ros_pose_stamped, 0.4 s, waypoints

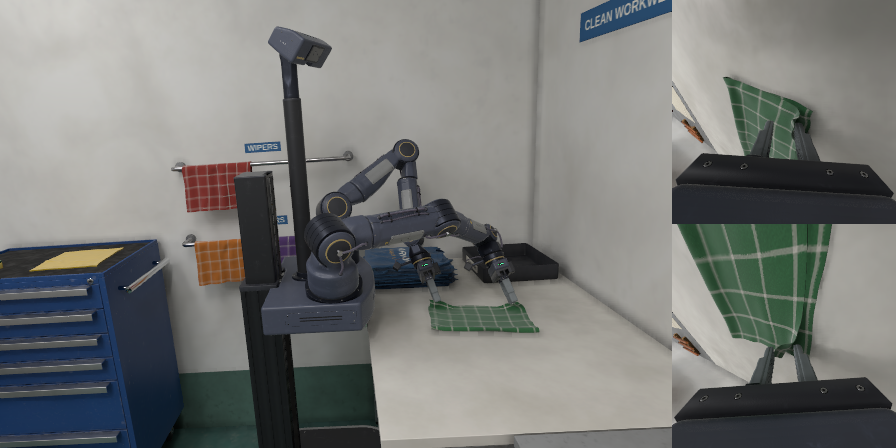R 616 29 838, 24 -55 -80, 13 84 -53, 28. L 385 64 838, 25 -54 -80, 13 84 -53, 29. Base. Camera 119 -1312 1420, -3 97 -22, 100 2 -7
right_pose: {position: {x: 0.6163, y: 0.0292, z: 0.8377}, orientation: {x: 0.028, y: 0.948, z: -0.285, w: 0.137}}
right_gripper: {position: 0.0276}
left_pose: {position: {x: 0.3845, y: 0.0636, z: 0.8376}, orientation: {x: 0.027, y: 0.949, z: -0.283, w: 0.138}}
left_gripper: {position: 0.0295}
base: {forward: 0.0000, left: 0.0000, turn_left: 0.000}

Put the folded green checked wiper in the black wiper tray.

right_pose: {position: {x: 0.6151, y: 0.0243, z: 0.8442}, orientation: {x: 0.028, y: 0.948, z: -0.285, w: 0.137}}
right_gripper: {position: 0.0355}
left_pose: {position: {x: 0.3840, y: 0.0590, z: 0.8438}, orientation: {x: 0.027, y: 0.949, z: -0.283, w: 0.138}}
left_gripper: {position: 0.0358}
base: {forward: 0.0000, left: -0.0001, turn_left: 0.000}
